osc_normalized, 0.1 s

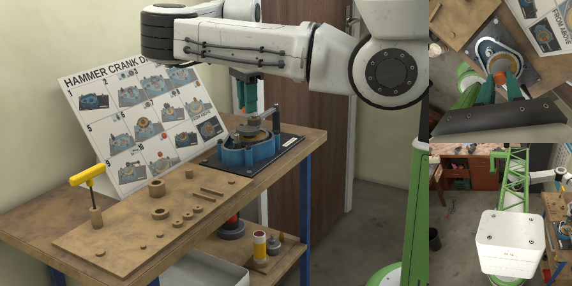R 117 -455 997, 0 0 -100, -40 -92 0, 27. Base. Camera 983 283 1376, -65 -65 -38, -68 73 -7

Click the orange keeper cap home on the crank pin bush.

[-0.062, -0.015, -0.031, 0.000, 0.000, 0.000, 1.00, 0.000, 0.000, 0.000]
